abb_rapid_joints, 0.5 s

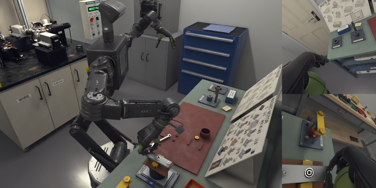R joints 101 80 -110 103 82 -116 168, 312 -505 111, 1 0 -100, -83 -56 -1, 0, tips 17 35 106, 19 55 108, 6 45 62, -10 43 56, -22 42 51. L joints 76 82 -34 137 90 -98 52, 333 302 306, 0 0 -100, -100 0 0, 96, tips 15 12 123, 21 -106 124, 4 -106 125, -13 -107 122, -28 -104 102. Torso joints 440. Base. Camera 376 -1083 775, -13 84 -53, 99 15 -1
T_ROB_R: MoveAbsJ [101.0,79.9,-110.2,103.0,82.4,-116.2,168.0], vmax, fine, tool0;
T_ROB_R: g_MoveTo 0.0;
T_ROB_R: Set_thumb [16.6,35.1,106.2];
T_ROB_R: Set_index [18.7,55.4,107.8];
T_ROB_R: Set_middle [6.3,44.6,62.5];
T_ROB_R: Set_ring [-10.0,43.5,55.8];
T_ROB_R: Set_little [-21.9,41.8,51.2];
T_ROB_L: MoveAbsJ [75.7,82.3,-33.8,137.0,89.8,-98.0,51.6], vmax, fine, tool0;
T_ROB_L: g_MoveTo 96.0;
T_ROB_L: Set_thumb [15.0,12.0,123.1];
T_ROB_L: Set_index [21.1,-105.7,124.2];
T_ROB_L: Set_middle [4.0,-106.2,125.3];
T_ROB_L: Set_ring [-12.6,-106.9,121.5];
T_ROB_L: Set_little [-28.2,-104.4,102.2];
Set_torso [440.3];
Set_base [0.0,0.0,0.0];

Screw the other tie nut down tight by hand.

T_ROB_R: MoveAbsJ [100.9,80.3,-110.2,104.4,80.6,-115.8,165.5], vmax, fine, tool0;
T_ROB_R: g_MoveTo 6.9;
T_ROB_R: Set_thumb [16.8,31.1,106.2];
T_ROB_R: Set_index [18.1,60.5,107.9];
T_ROB_R: Set_middle [6.3,44.1,62.8];
T_ROB_R: Set_ring [-10.4,42.9,55.9];
T_ROB_R: Set_little [-21.3,40.9,51.9];
T_ROB_L: MoveAbsJ [75.8,82.3,-33.8,137.0,89.8,-98.0,51.6], vmax, fine, tool0;
Set_base [0.1,0.1,0.0];
